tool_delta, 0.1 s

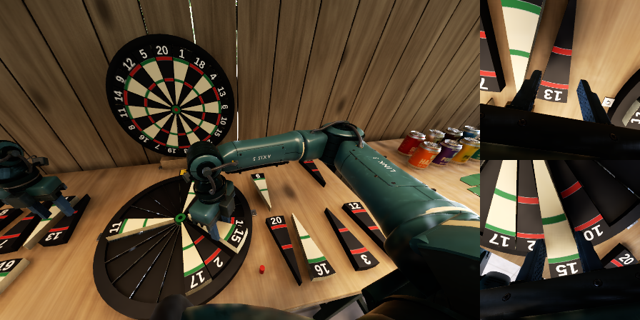R -50 386 237, 9 100 -4, 44 0 90, 42. L -544 406 295, 0 100 0, 99 0 15, 52. Base. Camera 1274, 0 58 81, 100 0 0

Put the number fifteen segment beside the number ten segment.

R501496502500500499494 L501497503501500497500 B500500500
